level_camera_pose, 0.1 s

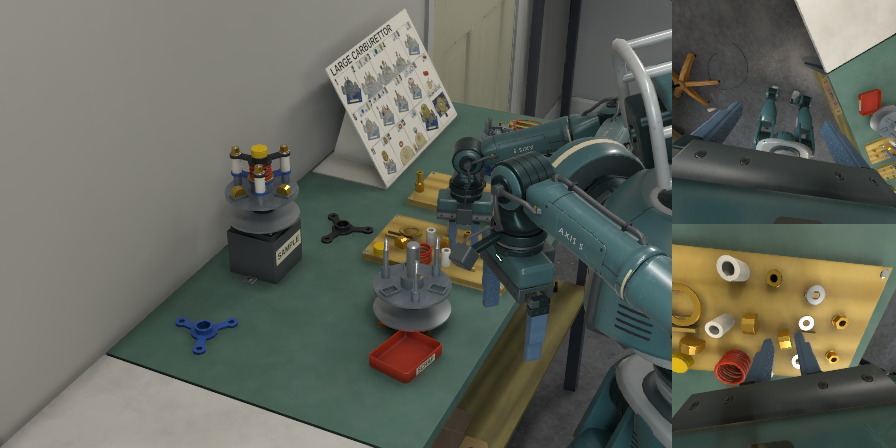R 239 1156 1808, -1 100 0, 99 1 -16, 30. L 209 806 1074, 0 100 0, -31 0 95, 110. Base. Camera 1198, -1 52 85, 100 2 0
R560789702499600500599501484030 L552701518500600500469500595110 B500500500

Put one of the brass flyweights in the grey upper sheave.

hold
